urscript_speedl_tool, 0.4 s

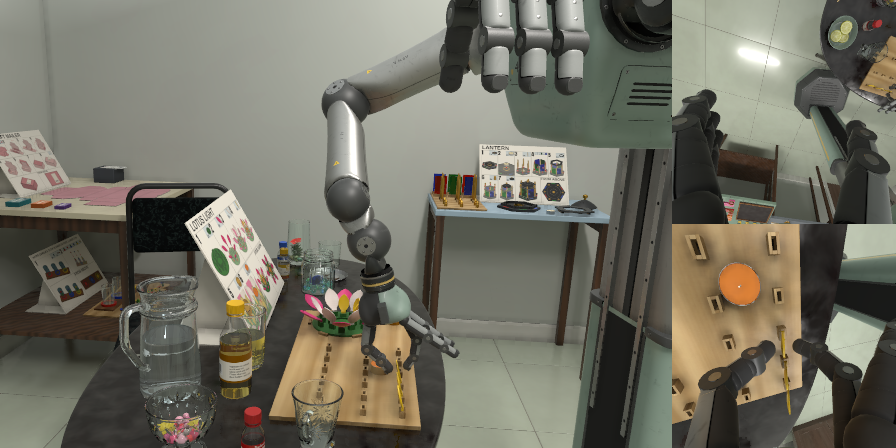R 126 472 966, 26 97 -2, 96 -26 -8, 17, tips 0 -18 145, 23 99 132, 0 17 147, -23 103 129. L 106 -19 426, 0 100 0, -13 0 99, 126, tips 0 76 145, 23 -74 147, 0 -74 147, -23 -74 147. Base. Camera 530, 1 22 98, 100 -3 0

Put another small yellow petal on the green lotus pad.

speedl(in_tool([0.000, 0.000, 0.000, 0.00, 0.00, 0.00]), a=5) # right
rq_move(240) # right
set_thumb([0.000, 0.015, 0.000]) # right
set_index([0.000, 0.000, 0.000]) # right
set_middle([0.000, -0.015, 0.000]) # right
set_ring([0.000, 0.000, 0.000]) # right
speedl(in_tool([0.000, 0.000, 0.000, 0.00, 0.00, 0.00]), a=5) # left
rq_move(0) # left
set_thumb([0.000, 0.000, 0.000]) # left
set_index([0.000, 0.000, 0.000]) # left
set_middle([0.000, 0.000, 0.000]) # left
set_ring([0.000, 0.000, 0.000]) # left
set_base([0.000, 0.000, 0.000])
